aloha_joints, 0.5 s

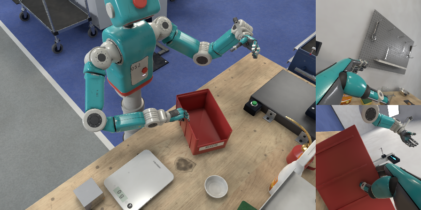R joints 46 41 -74 109 67 -15 -25, 318 33 94, 31 48 -82, 18 82 55, 4, tips 11 25 81, 14 43 81, 3 34 82, -8 35 80, -18 40 72. L joints 49 33 17 94 91 -72 37, 392 201 395, 16 -98 -11, -93 -12 -35, 63, tips 10 8 81, 14 -69 82, 3 -70 83, -8 -70 80, -19 -69 68. Torso joints 469. Camera 725 -478 934, -48 43 -76, 66 75 0
[0.849, 0.577, 0.294, 1.641, 1.595, -1.257, 0.653, 1.00, 0.010, 0.008, 0.081, 0.014, -0.069, 0.082, 0.003, -0.070, 0.083, -0.008, -0.070, 0.080, -0.019, -0.069, 0.068, 0.811, 0.714, -1.290, 1.899, 1.167, -0.265, -0.432, 0.06, 0.011, 0.025, 0.081, 0.014, 0.043, 0.081, 0.003, 0.034, 0.082, -0.008, 0.035, 0.080, -0.018, 0.040, 0.072, 0.469]

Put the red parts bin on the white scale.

[0.848, 0.577, 0.295, 1.644, 1.595, -1.257, 0.655, 1.00, 0.010, 0.008, 0.081, 0.014, -0.069, 0.082, 0.003, -0.070, 0.083, -0.008, -0.070, 0.080, -0.019, -0.069, 0.068, 0.827, 0.737, -1.176, 2.030, 1.080, -0.404, -0.272, 0.00, 0.013, 0.043, 0.073, 0.014, 0.038, 0.081, 0.003, 0.029, 0.079, -0.008, 0.034, 0.080, -0.018, 0.038, 0.071, 0.469]
